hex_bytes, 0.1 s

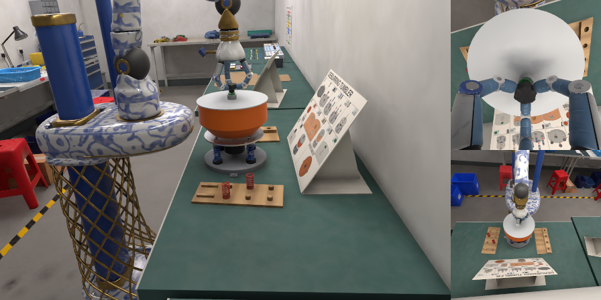R 6 254 1055, 0 100 0, 74 0 67, 30, tips 0 -24 131, 20 11 131, -19 11 132. Base. Camera 506, -2 40 91, 100 6 0

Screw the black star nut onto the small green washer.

800800800800801ABAE49800800800800800800800800800800800800
